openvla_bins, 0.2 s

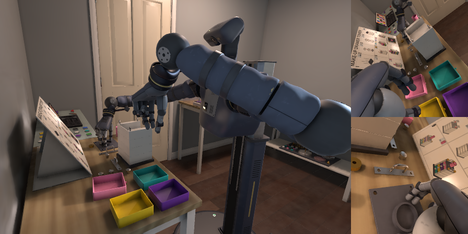R -373 134 1057, -3 97 26, -13 25 -96, 63, tips 15 8 124, 24 86 125, 6 86 125, -10 40 66, -21 39 60. L -61 25 545, -3 97 26, 60 23 -77, 26, tips 15 -26 124, 24 -67 125, 6 -67 125, -10 -40 66, -21 -39 60. Base. Camera 437, 3 -96 -26

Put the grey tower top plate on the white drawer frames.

128 128 128 128 128 128 147 128 132 128 128 124 128 128 124 128 128 128 128 128 128 128 128 128 128 128 128 128 69 128 128 128 128 128 128 128 128 128 128 128 128 128 128 128 128 128 128
